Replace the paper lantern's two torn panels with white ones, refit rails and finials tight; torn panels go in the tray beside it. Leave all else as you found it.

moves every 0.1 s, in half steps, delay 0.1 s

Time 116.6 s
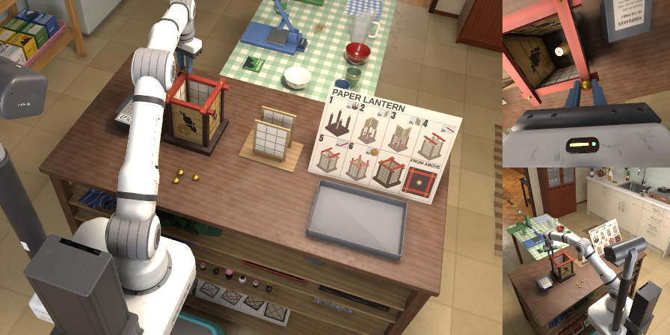C550 R460768581500600500409500542021e450693489

R499498497500372500500
R499498497500374500500
R499498497498374499500
R501498498498374499500
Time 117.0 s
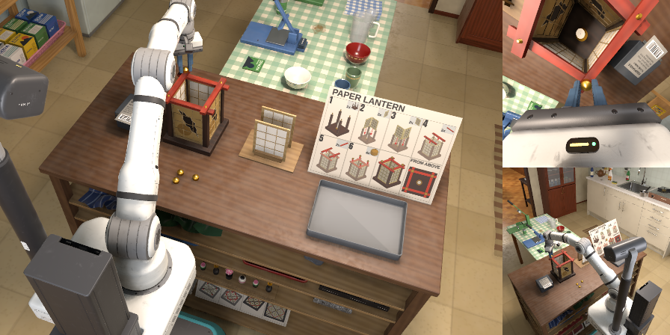C550 R460768581500600500410500456021e450693489

R501498498500372500500
R501498498500372500500
R501498498500374500500
R501498498500374500500
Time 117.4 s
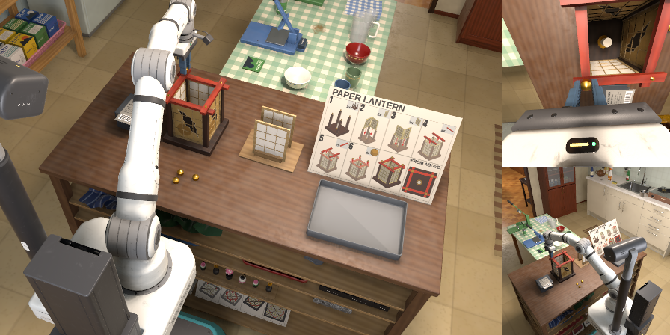C550 R460768581500600500477500403021e451693489

R501498498500374500500
R501496498500372500500
R498496499500376500500
R500496500501396498500
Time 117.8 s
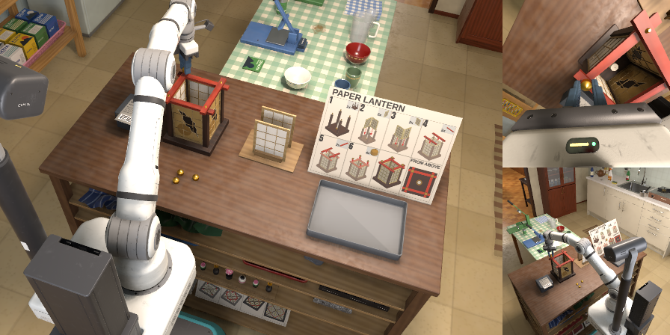C550 R460768581499600500561500421021e451694489

R500496500501420498500
R500496500500454500500
hold
hold
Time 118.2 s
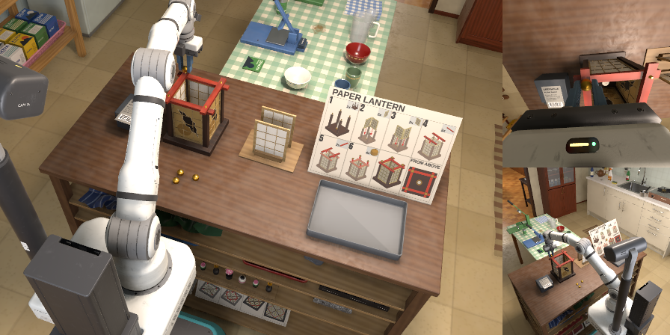C550 R460767581500600500594500467021e450693489

hold
R499482497
R498464492500504500500
R492450467500522500500
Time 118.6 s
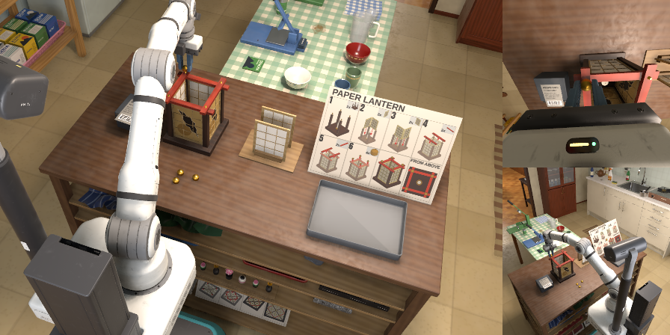C550 R460765581500600500595500468021e450693489

R487450438500544500500
R481460410500576500500
R477476396500600500500
R476496391500614500500
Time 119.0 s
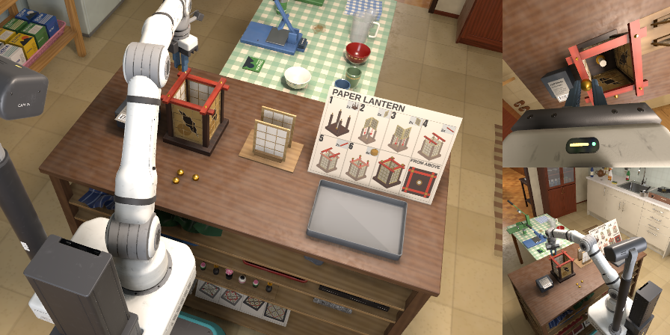C550 R457757568500600500575500434021e449682478

R477510389500616500500
R476524391499618502500
R477538396499618502500
R480552403497618501500
